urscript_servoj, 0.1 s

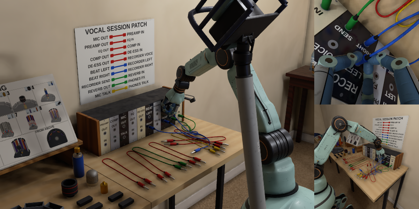R joints 16 20 90 18 33 -131, 603 -140 106, 46 -1 -89, -20 97 -12, 6, tips 0 -16 145, 7 6 143, -4 6 144. Torso joints 131. Base. Camera -596 1187 782, 65 -68 -33, -72 -69 0
servoj([0.2789, 0.3474, 1.5738, 0.3073, 0.5741, -2.2876])
rq_move(245)
set_thumb([0.000, -0.016, 0.145])
set_index([0.007, 0.006, 0.143])
set_middle([-0.004, 0.006, 0.144])
set_torso([0.131])
set_base([0.000, 0.000, 0.0000])

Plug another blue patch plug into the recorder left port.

servoj([0.2812, 0.3486, 1.5763, 0.3178, 0.5668, -2.3034])
rq_move(255)
set_thumb([0.000, -0.013, 0.143])
set_index([0.003, 0.004, 0.141])
set_middle([0.000, 0.004, 0.141])
set_base([0.000, 0.000, 0.0002])
